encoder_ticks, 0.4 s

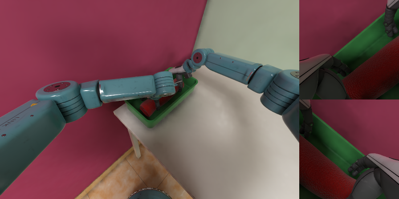R joints 89 25 -90 58 95 -49 -13, 655 -129 836, -10 1 -99, 72 69 -7, 84, tips 15 -3 125, 21 97 125, 4 96 125. L joints 82 3 -87 83 41 -104 122, 535 -5 835, 0 -11 -99, -72 -69 8, 84, tips 15 3 124, 21 -97 126, 4 -96 125. Torso joints 243. Base. Head 0 50. Camera 172 0 1292, 64 0 -77, 0 -100 0
3062,2333,1027,2711,3134,1490,1896,84,15,-3,125,21,97,125,4,96,125,2982,2078,1058,2993,2518,867,3434,84,15,3,124,21,-97,126,4,-96,125,243,0,0,2048,2047,2617

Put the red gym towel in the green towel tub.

3074,2347,1033,2736,3130,1486,1910,89,15,-5,125,21,99,125,4,99,125,2995,2074,1063,3004,2518,843,3434,89,15,5,124,21,-99,126,4,-99,125,243,0,0,2048,2047,2617
